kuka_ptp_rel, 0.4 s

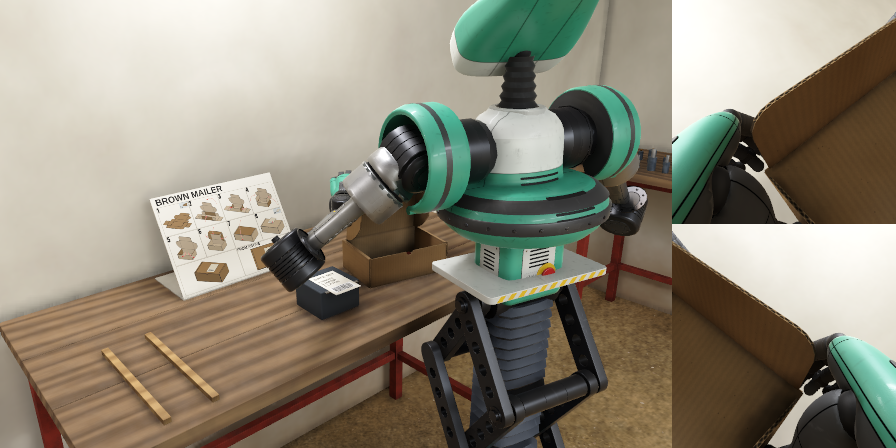R joints 10 42 -26 109 20 -5 19, 548 -128 1065, 71 38 -59, 49 33 81, 60, tips 11 9 124, 21 84 125, 4 84 125, -12 85 122, -27 87 109. L joints 24 46 -46 109 -42 -17 87, 553 80 1067, 72 -37 -59, -50 32 -81, 60, tips 9 -9 124, 21 -84 126, 4 -84 125, -13 -85 122, -27 -86 109. Torso joints 381. Base. Camera -858 767 1559, 86 -39 -34, -42 -91 -3

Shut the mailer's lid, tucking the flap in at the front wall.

R: PTP_REL {A1 -12.19, A2 -5.20, A3 5.26, A4 1.04, A5 -6.82, A6 12.94, A7 -6.43}
R: GRIP(59.6)
R: SET_thumb({thumb_x 3.4, thumb_y 0.7, thumb_z 0.3})
L: PTP_REL {A1 -27.31, A2 -26.88, A3 28.66, A4 1.37, A5 -28.35, A6 24.29, A7 -5.16}
L: GRIP(58.6)
L: SET_thumb({thumb_x 4.5, thumb_y -1.2, thumb_z 0.6})
